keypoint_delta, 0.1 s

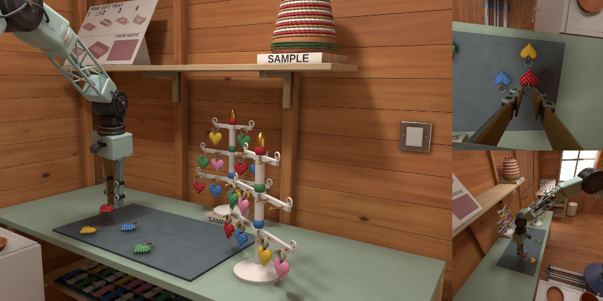R -378 415 1370, -2 99 13, -78 -10 62, 26. Base. Camera 510, 0 17 99, 100 -1 0

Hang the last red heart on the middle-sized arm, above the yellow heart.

R532489447498496530522496513 B500500500
